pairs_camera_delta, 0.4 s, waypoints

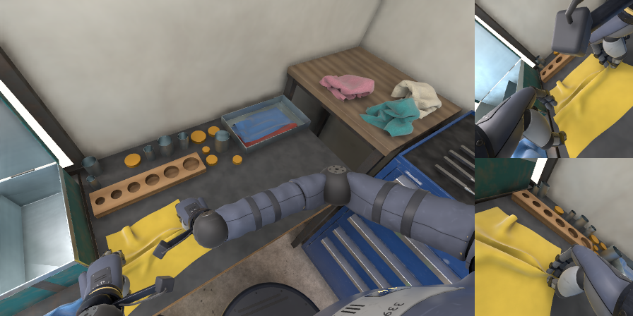R -143 193 658, -12 60 79, -52 -72 47, 0, tips 15 39 123, 23 53 125, 6 55 124, -10 42 57, -22 41 52. L -265 277 522, -16 58 80, 50 74 -44, 55, tips 15 -12 124, 23 -82 126, 6 -82 125, -10 -40 66, -22 -40 60. Base. Camera 665, 8 -60 -80

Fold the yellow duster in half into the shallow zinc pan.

R: position x=+1 y=-1 z=-1 rotation rx=-0.1 ry=+0.1 rz=-0.1 grip=-1 thumb thumb_x=+2 thumb_y=+15 thumb_z=-6 index index_x=-2 index_y=-9 index_z=-3 middle middle_x=+0 middle_y=-7 middle_z=-3 ring ring_x=-1 ring_y=+1 ring_z=-1 little little_x=+0 little_y=+1 little_z=-1 | L: position x=+0 y=+0 z=+0 grip=+1 thumb thumb_x=+0 thumb_y=+1 thumb_z=+0 index index_x=+0 index_y=+0 index_z=+0 middle middle_x=+0 middle_y=+0 middle_z=+0 ring ring_x=+0 ring_y=+0 ring_z=+0 little little_x=+0 little_y=+0 little_z=+0 | base forward=+0 left=+0 turn_left=+0.0
